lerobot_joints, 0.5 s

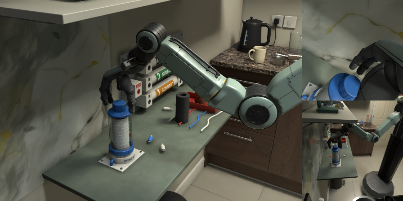R joints 8 38 87 -13 -90 17, 772 -128 213, -1 -1 -100, 87 -49 0, 85, tips 19 3 149, 31 108 150, 8 107 150, -13 48 80. Torso joints 759. Camera 511 745 646, 16 -89 -42, -98 -17 0
{"j1.pos": 8.4, "j2.pos": 38.3, "j3.pos": 86.9, "j4.pos": -12.7, "j5.pos": -90.4, "j6.pos": 16.7, "grip.pos": 74, "thumb_x.pos": 19.4, "thumb_y.pos": 3.1, "thumb_z.pos": 149.0, "index_x.pos": 31.0, "index_y.pos": 107.8, "index_z.pos": 150.0, "middle_x.pos": 8.1, "middle_y.pos": 107.5, "middle_z.pos": 149.7, "ring_x.pos": -13.2, "ring_y.pos": 48.2, "ring_z.pos": 79.6, "t1.pos": 758.6}

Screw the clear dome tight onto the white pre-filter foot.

{"j1.pos": 17.4, "j2.pos": 41.4, "j3.pos": 80.6, "j4.pos": 19.2, "j5.pos": -89.8, "j6.pos": -27.9, "grip.pos": 61, "thumb_x.pos": 19.5, "thumb_y.pos": 8.7, "thumb_z.pos": 149.0, "index_x.pos": 31.0, "index_y.pos": 97.9, "index_z.pos": 150.0, "middle_x.pos": 8.1, "middle_y.pos": 97.7, "middle_z.pos": 149.7, "ring_x.pos": -13.2, "ring_y.pos": 48.1, "ring_z.pos": 79.6, "t1.pos": 758.7}
